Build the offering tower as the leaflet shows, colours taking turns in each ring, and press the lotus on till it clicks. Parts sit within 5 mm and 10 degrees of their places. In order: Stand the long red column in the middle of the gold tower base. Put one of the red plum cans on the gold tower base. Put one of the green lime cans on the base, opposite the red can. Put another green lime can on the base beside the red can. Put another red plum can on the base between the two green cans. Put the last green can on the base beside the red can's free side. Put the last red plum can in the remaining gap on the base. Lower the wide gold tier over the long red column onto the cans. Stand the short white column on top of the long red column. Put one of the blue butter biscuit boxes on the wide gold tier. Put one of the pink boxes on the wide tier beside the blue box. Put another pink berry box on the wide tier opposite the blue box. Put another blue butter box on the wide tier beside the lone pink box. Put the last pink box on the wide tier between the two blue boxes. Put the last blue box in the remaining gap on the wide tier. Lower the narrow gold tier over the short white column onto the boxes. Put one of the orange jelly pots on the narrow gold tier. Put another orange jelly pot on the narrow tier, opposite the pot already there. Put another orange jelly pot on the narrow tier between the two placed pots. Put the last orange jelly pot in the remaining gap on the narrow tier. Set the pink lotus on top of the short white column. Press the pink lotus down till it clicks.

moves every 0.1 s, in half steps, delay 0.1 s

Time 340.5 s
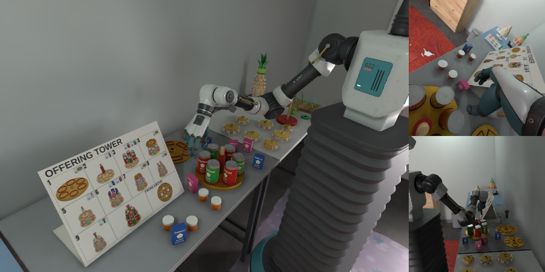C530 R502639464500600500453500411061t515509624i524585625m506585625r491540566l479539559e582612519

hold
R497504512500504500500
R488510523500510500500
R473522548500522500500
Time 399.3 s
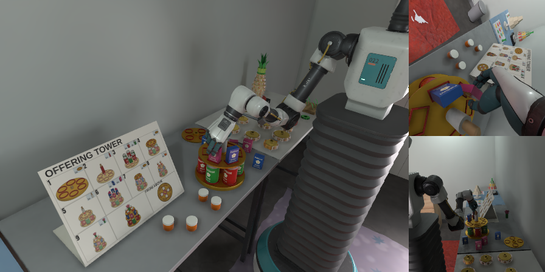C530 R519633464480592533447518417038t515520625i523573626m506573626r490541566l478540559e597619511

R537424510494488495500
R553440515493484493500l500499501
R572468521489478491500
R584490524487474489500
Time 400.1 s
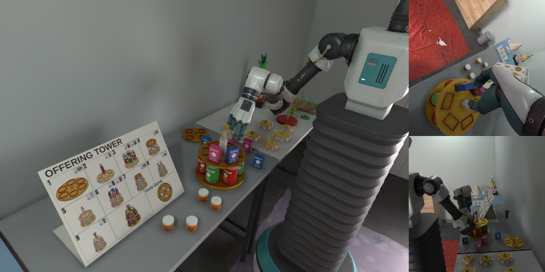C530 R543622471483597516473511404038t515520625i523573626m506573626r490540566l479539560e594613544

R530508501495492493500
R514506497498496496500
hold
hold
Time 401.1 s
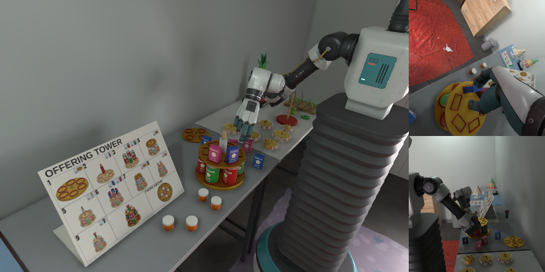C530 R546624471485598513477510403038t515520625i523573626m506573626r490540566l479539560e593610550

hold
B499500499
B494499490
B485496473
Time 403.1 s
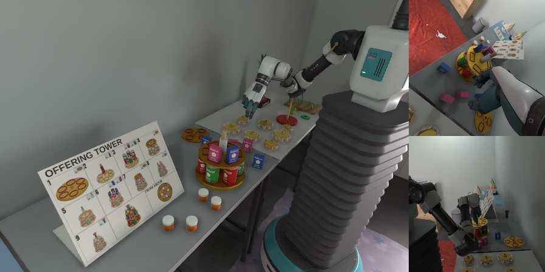C530 R561624523489598517451510413038t515520625i523573626m506573626r490540566l479539560e628610585

R506538505494500495500
R509572513489500493500
R510598517485500491500
R512616519481500488500
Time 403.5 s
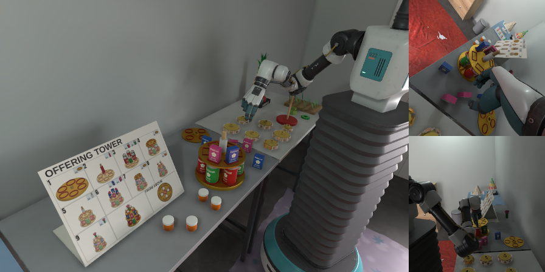C530 R562632525493599512452507413038t515520625i523573626m506573626r490540566l479539560e632606594

R510614519481498490500
R509592515485498493500
R507564511490500495500
R506534505
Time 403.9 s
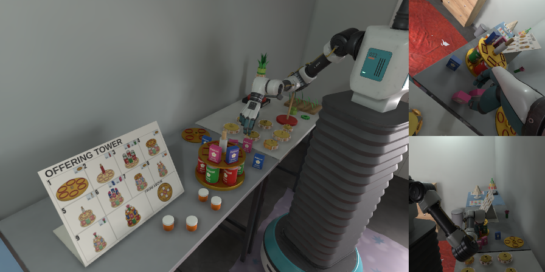C530 R563651528499600501453501412038t515520625i523573626m506573626r490540566l479539560e638605597

hold
hold
hold
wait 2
R504526496500498500500
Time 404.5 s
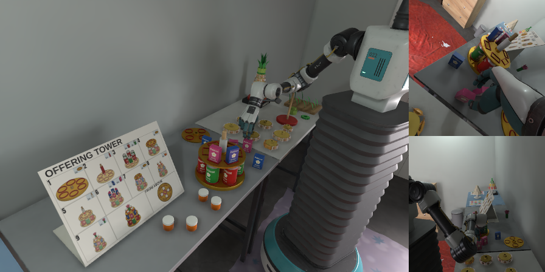C530 R563654529500600500452500412038t515520625i523573626m506573626r490540566l479539560e639606597

R504552496
R504566498
R502554498
R502534500
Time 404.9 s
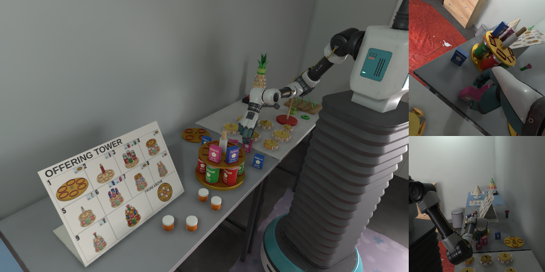C530 R564664528500600500453500412038t515520625i523573626m506573626r490540566l479539560e642611591

hold
hold
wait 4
R504500500
hold
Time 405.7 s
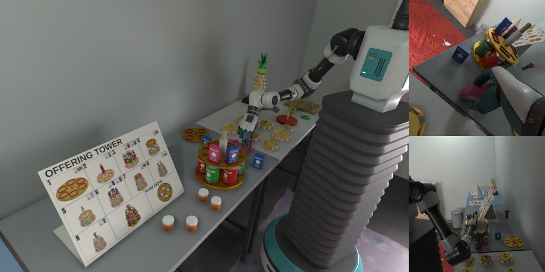C530 R564666529500600500453500412038t515520625i523573626m506573626r490540566l479539560e643612590

hold
R502500498
hold
Rt500506500i500494500m500494500
hold
Rt500505500i500493500m500494500
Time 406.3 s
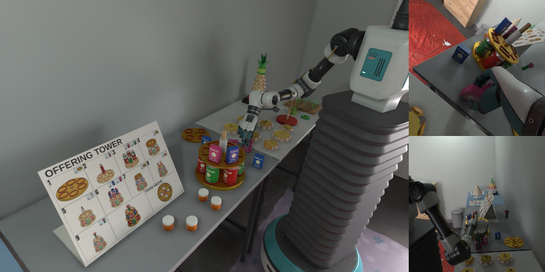C530 R564665529500600500453500412031t515523625i523570626m506570626r490540566l479539560e643612590

Rt500505500i500493500m500494500
Rt500505500i500493500m500494500
Rt500505500i500493500m500494500
Rt500501499i500497499m500499499
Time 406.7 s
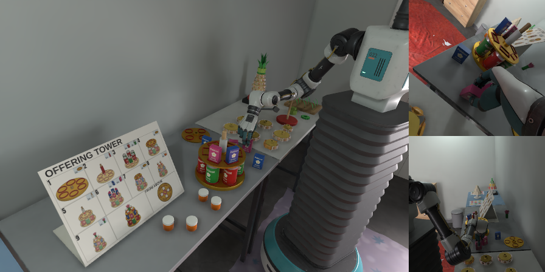C530 R564665529500600500453500412019t515528625i523562626m506563626r490540566l479539560e643612590

Rt500506498i500497498m500498498r500501499l500500499
Rt501511497i499496498m500496498r500500497l501500497
Rt501513496i499494498m499495498
R502492498t501512497r500500497l501501497
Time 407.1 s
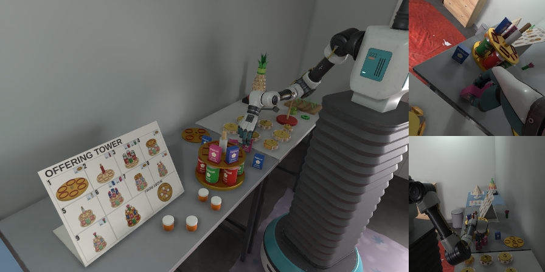C530 R564665529500600500453500412018t515529624i524561625m507562625r490540564l479539558e643612590

R502476498r500500497l501500497
R499448494500508500500r500500497l500500498
R491422489500518500500m500495498r500500497l500500498
R482410480500530500500
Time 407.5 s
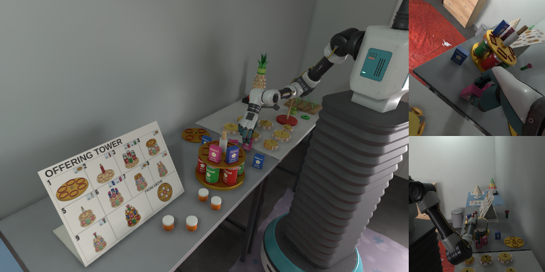C530 R563659528500600500450500413017t515530624i524561625m506562625r490540561l479539555e641609593

R474418475500536500500r500501497l500501498
R472434473500542500500
R470448473500544500500
R472460473500544500500r499501499l500501499
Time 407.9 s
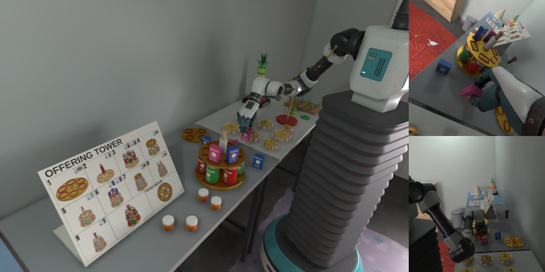C530 R558644524500600500431500427017t515530624i524561625m506562625r490541558l479540552e638613586

R470464473500544500500
R472470473500542500500
R470474473500542500500i499493498r500501499l500501499
R473478471502544500500
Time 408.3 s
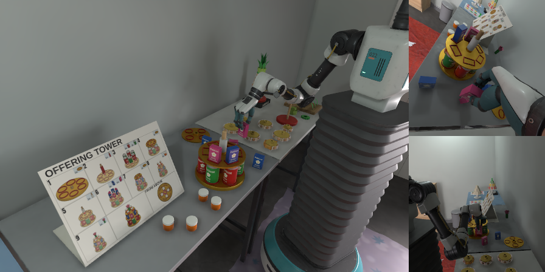C530 R553638520501600499415500447017t515530624i524561625m506562625r490541557l478541552e637620572

R471478471502544500500
R471480471502544502500
R470482473502544502500
R472486475502544502500
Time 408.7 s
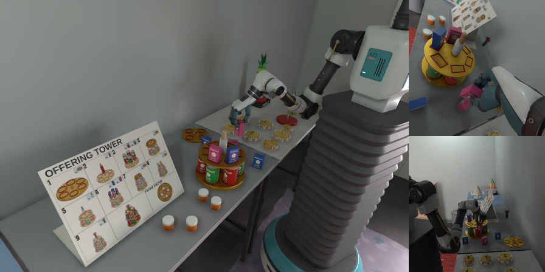C530 R546634515500600499403500476017t515529624i524561625m506562625r490542556l478542551e634624546

R472486473500544500500
R472488473500542500500
R470488473500542500500
R470490475502544500500
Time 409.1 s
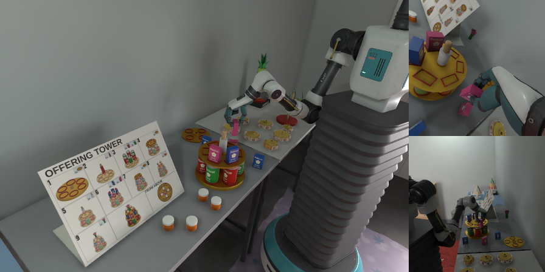C530 R540631510501600499400501504017t515529624i524561625m506562625r490542556l478542551e630622530

R472490475502544500500
R472490473500544502500
R472490473500542502500
R470492473500542502500
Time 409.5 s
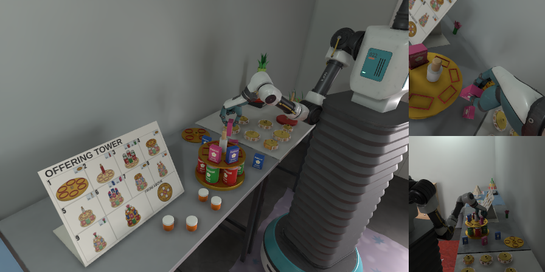C530 R534629506500600499405500532017t515529624i524561625m506562625r490542556l478542551e625617519

R470492473502544500500
R470494475502544500500
R472494475500544500500
R472498475500544500500
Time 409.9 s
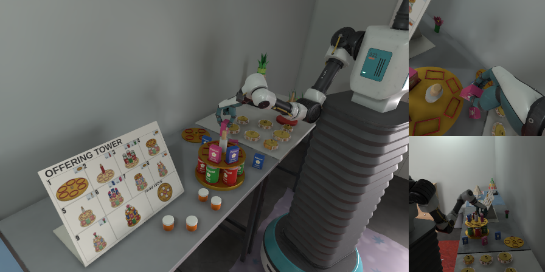C530 R528628501500600500418500558017t515529624i524561625m506562625r490542556l478542551e618610512

R472500473500544502500
R470506473500544502500
R470510475500542502500
R476520480500538500500
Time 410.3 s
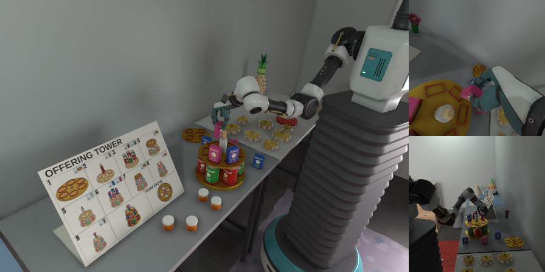C530 R522628496499600500438500578017t515529624i524561625m506562625r490542556l478542551e609601506

R483528484500528500500
R493526491500516500500
R498514496
R502504498
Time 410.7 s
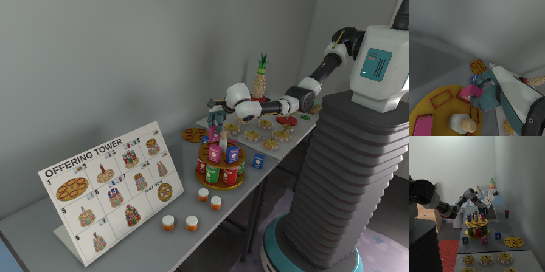C530 R519633494500600500452500588017t515529624i524561625m506562625r490542556l478542551e605596504

hold
hold
R506506503496504500500
R506512505494506497500
R505514507
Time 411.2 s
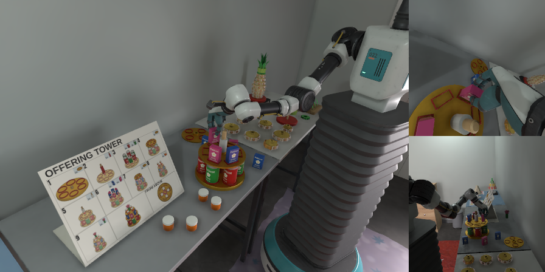C530 R519634494500600499453501588017t515529624i524561625m506562625r490542556l478542551e605596504

R504512502
hold
hold
hold
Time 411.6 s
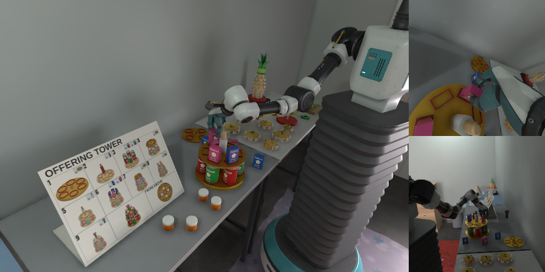C530 R519635494501600498454503589017t515529624i524561625m506562625r490542556l478542551e605596505

hold
R504502500
R504504500
R504506500
R502506498
R502508498
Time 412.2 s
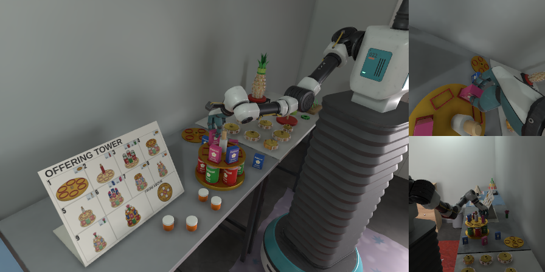C530 R519636494501600498454503589017t515529624i524561625m506562625r490542556l478542551e605596505

R502508498
hold
R504502500
hold
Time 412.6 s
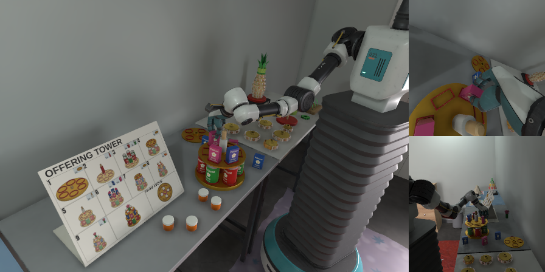C530 R519637494501600498454503589017t515529624i524561625m506562625r490542556l478542551e605596505

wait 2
Rt502509498i499495498m500496499r500501500
Rt501503500i500498500m500499500
Rt500499500i500501500m500501500r500499500
Rt500497500i500503500m500503500r500499500
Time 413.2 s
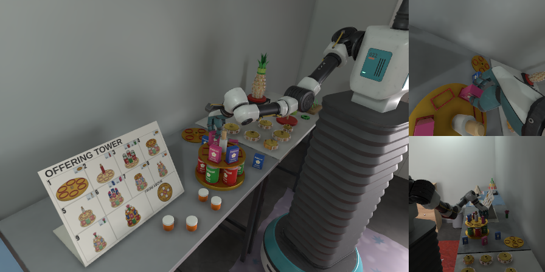C530 R519637494501600498454502589019t515528625i524562626m506563625r490542556l478542551e605596505

Rt500495500i500505500m500505500
Rt500491500i500511500m500509500r500500503l500498504
Rt500495500i500508500r500499504l500499503
Rr500499507l501498505
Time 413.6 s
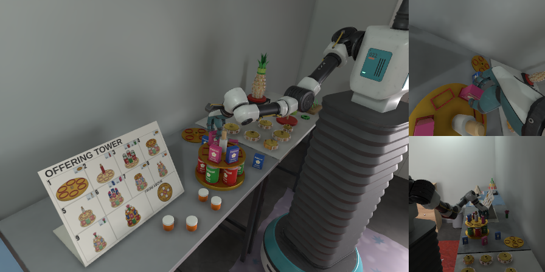C530 R519637494501600498454503589036t515521624i524572626m506571625r490541559l478540554e605596505

Rl501500503
Rr500500504l500500503
R504498500l500500502
R504484500r500500502
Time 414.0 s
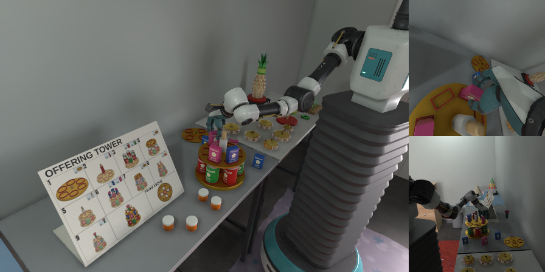C530 R519637494501600498454503589037t515521624i524573626m506573625r490541564l478540557e605596505

R502466502498496500500l500500501
R501450508498484500500l500500501
R500446518500470500500
R500460524502460500500
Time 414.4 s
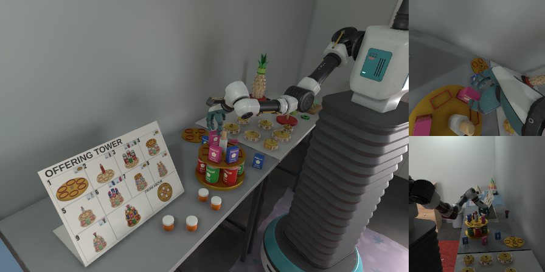C530 R518629496501600497446503584037t515521624i524573626m506573625r490541566l478540559e605598506

R500476526502458500500l501499501
R498492526500458502500
R498498526500456502500
R500506526500456502500
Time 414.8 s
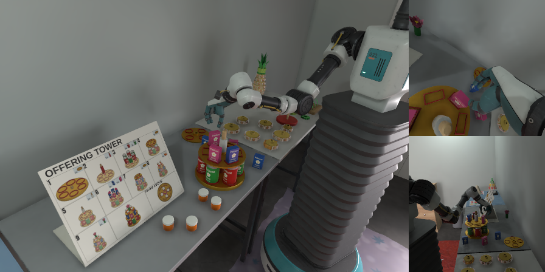C530 R517626501501600497425503566037t515521624i524573626m506573625r490541566l479539560e608604512

R500508526502456500500
R500512524502456500500
R498514526500456500500
R498518524500456500500
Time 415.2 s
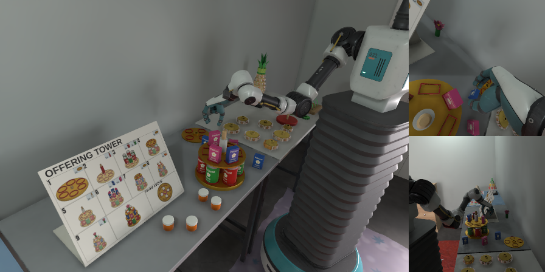C530 R517628506502600499409502542037t515521624i524573626m506573625r490541566l479539560e610609520

R498518526500456502500
R500520526500456502500
R500522526500458502500
R500524526500456500500
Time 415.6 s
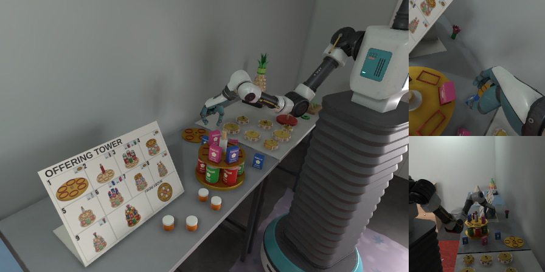C530 R516632511502600499401502515037t515521624i524573626m506573625r490541566l479539560e611613530

R498524524500456500500
R498522526500456500500
R498524526500458502500
R500524526500456502500
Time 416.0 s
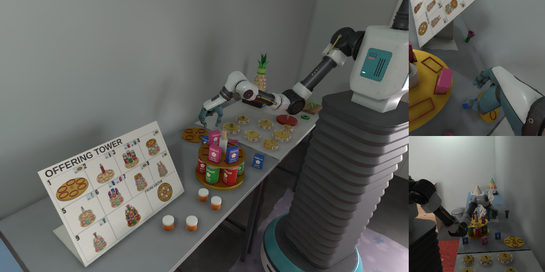C530 R515636516502600500401502486037t515521624i524573626m506573625r490541566l479539560e611614542

R500524526498456502500
R500524526498456500500
R498526526500456500500
R498528524500456500500
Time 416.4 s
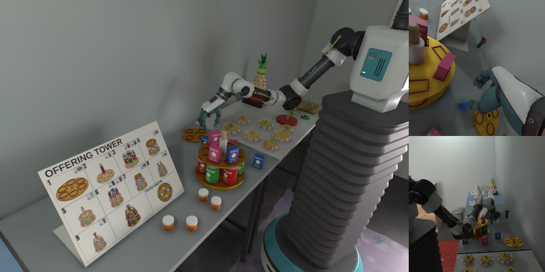C530 R514641521501600500409501459037t515521624i524573626m506573625r490541566l479539560e610612553

R498528524500456502500
R500528526500458500500
R500528526500458502500
R500532526498458500500
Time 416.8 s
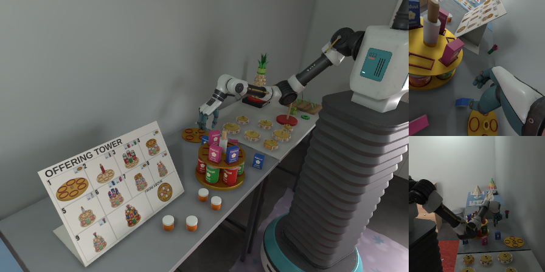C530 R513646525501600501424501435037t515521624i524573626m506573625r490541566l479539560e607609561

R500536524498458500500
R500534520500464500500
R501530514500474502500
R503520506500486502500
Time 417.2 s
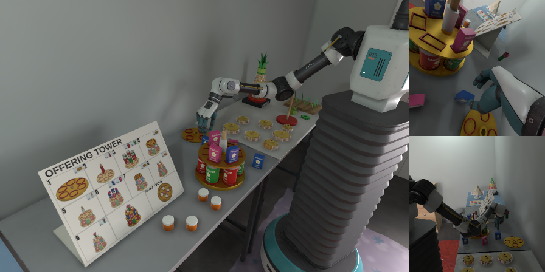C530 R512652529501600500440501420037t515521624i524573626m506573625r490541566l479539560e604606563

R504510502
hold
hold
hold
R502526498
